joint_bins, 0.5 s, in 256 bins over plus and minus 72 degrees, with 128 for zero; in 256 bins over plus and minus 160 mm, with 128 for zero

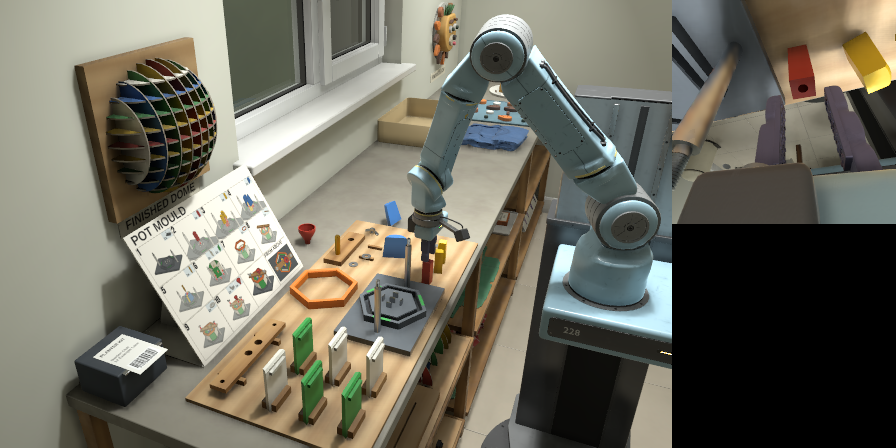R joints 74 35 -18 130 25 23 -28, 72 -385 93, 0 0 -100, -100 10 0, 30. Torso joints 535. Base. Camera 1232 -65 784, -80 -38 -45, -42 91 -2

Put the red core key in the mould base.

129 130 129 128 130 126 128 107 128 128 128 128
